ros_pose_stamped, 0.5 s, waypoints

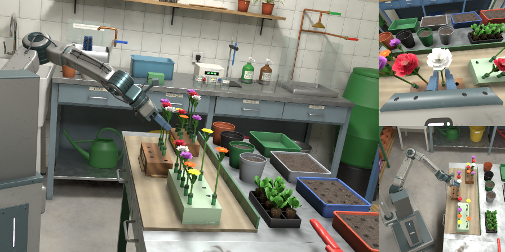R -136 -564 173, -39 -68 -63, -87 50 0, 16. Base. Camera -1358 470 637, 70 -66 -27, -65 -75 13
pose: {position: {x: -0.1362, y: -0.5644, z: 0.1732}, orientation: {x: 0.452, y: -0.780, z: 0.218, w: 0.373}}
gripper: {position: 0.0160}
base: {forward: 0.0000, left: 0.0000, turn_left: 0.000}

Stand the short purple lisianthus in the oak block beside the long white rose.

pose: {position: {x: -0.1283, y: -0.5154, z: 0.2079}, orientation: {x: 0.452, y: -0.780, z: 0.218, w: 0.374}}
gripper: {position: 0.0220}
